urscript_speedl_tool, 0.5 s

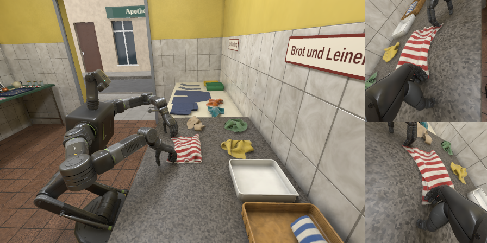R -113 586 792, -5 100 -4, 75 6 65, 57, tips 15 11 124, 21 82 125, 4 84 126, -12 83 122, -27 85 109. L -113 587 1106, -4 100 5, -66 -6 75, 56, tips 15 -11 124, 20 -82 125, 4 -82 125, -12 -83 122, -28 -85 109. Base. Camera 604, -1 41 91, 100 3 0

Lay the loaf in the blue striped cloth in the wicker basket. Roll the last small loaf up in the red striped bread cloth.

speedl(in_tool([-0.010, -0.003, -0.002, 0.00, 0.00, 0.02]), a=5) # right
rq_move(105) # right
set_thumb([0.000, 0.000, 0.000]) # right
set_index([0.000, 0.000, 0.000]) # right
set_middle([0.001, -0.003, -0.002]) # right
set_ring([0.000, 0.000, 0.000]) # right
set_little([0.000, 0.000, 0.000]) # right
speedl(in_tool([0.000, 0.000, -0.006, 0.00, 0.00, 0.00]), a=5) # left
rq_move(107) # left
set_thumb([0.000, 0.000, 0.000]) # left
set_index([0.000, -0.002, 0.000]) # left
set_middle([0.000, 0.000, 0.000]) # left
set_ring([0.000, 0.000, 0.000]) # left
set_little([0.000, 0.000, 0.000]) # left
set_base([0.000, 0.000, 0.000])
